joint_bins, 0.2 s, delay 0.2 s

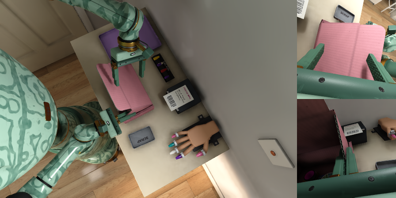R joints -7 7 -44 80 -98 -36 125, 386 -29 112, 95 25 -18, 25 -97 -1, 2. L joints 42 32 -53 93 111 -94 3, 408 80 237, -18 -57 -80, -89 -25 37, 94. Torso joints 493. Base. Camera 430 -154 897, 4 21 -98, 98 -22 0

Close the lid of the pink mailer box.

128 128 128 128 128 128 128 0 129 127 128 126 129 127 128 217 128 128 128 128
